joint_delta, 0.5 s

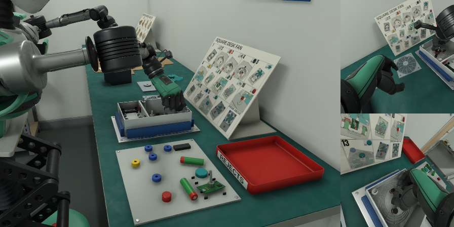R joints 114 11 -107 86 72 -97 136, 574 -27 45, 9 6 -99, 50 -86 -1, 8, tips 18 30 106, 18 64 108, 7 44 74, -10 40 65, -22 39 59. L joints 137 89 -107 129 91 -63 43, 465 243 170, -3 -30 -95, -100 10 0, 28, tips 15 -17 124, 15 -76 125, 7 -44 74, -10 -40 66, -21 -39 60. Torso joints 162. Base. Camera 288 -856 433, 29 86 -42, 95 -31 2

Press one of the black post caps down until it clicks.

R528508531501519468474501t500499500i500500500m500500500r500500500l501500499 L500500500500500500500501t500500500i500500500m500500499r500500500l500500500
